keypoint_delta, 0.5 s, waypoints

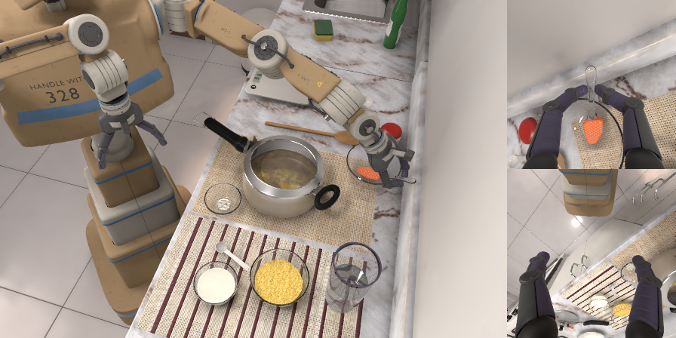R -282 735 619, 0 100 0, 88 0 48, 126, tips 0 -74 146, 0 74 147. L 374 834 616, 60 79 -8, -51 31 -80, 8, tips 0 12 145, 0 -12 146. Camera 919, 0 79 61, 100 0 0

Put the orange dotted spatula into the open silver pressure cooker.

R500500500500500500500500500 L420362516499490463493500450t500496499i500508497
